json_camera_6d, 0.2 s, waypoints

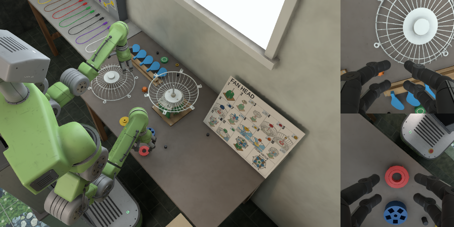R -130 156 1421, 0 54 84, -99 -13 8, 53, tips 19 -35 146, 18 35 146, -18 35 147, -18 -35 147. L -235 -243 1563, 0 54 84, -37 -78 50, 20, tips 19 18 147, 18 -18 146, -18 -18 147, -18 18 147. Base. Camera 1350, 0 -54 -84
{"right": {"position": [-0.130, 0.156, 1.421], "rotation": [-0.150, 0.835, -0.530, -0.989, -0.126, 0.081], "gripper": 0.053, "thumb": [0.019, -0.035, 0.146], "index": [0.018, 0.035, 0.146], "middle": [-0.018, 0.035, 0.147], "ring": [-0.018, -0.035, 0.147]}, "left": {"position": [-0.235, -0.243, 1.563], "rotation": [-0.929, 0.313, -0.200, -0.371, -0.784, 0.497], "gripper": 0.020, "thumb": [0.019, 0.018, 0.147], "index": [0.018, -0.018, 0.146], "middle": [-0.018, -0.018, 0.147], "ring": [-0.018, 0.018, 0.147]}, "base": [0.000, 0.000, 0.000]}

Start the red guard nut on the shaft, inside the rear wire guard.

{"right": {"position": [-0.130, 0.156, 1.421], "rotation": [-0.150, 0.834, -0.530, -0.989, -0.126, 0.081], "gripper": 0.053, "thumb": [0.019, -0.035, 0.146], "index": [0.018, 0.035, 0.146], "middle": [-0.018, 0.035, 0.147], "ring": [-0.018, -0.035, 0.147]}, "left": {"position": [-0.233, -0.244, 1.563], "rotation": [-0.928, 0.313, -0.199, -0.371, -0.784, 0.497], "gripper": 0.020, "thumb": [0.019, 0.018, 0.147], "index": [0.018, -0.018, 0.146], "middle": [-0.018, -0.018, 0.147], "ring": [-0.018, 0.018, 0.146]}, "base": [0.000, 0.000, 0.000]}
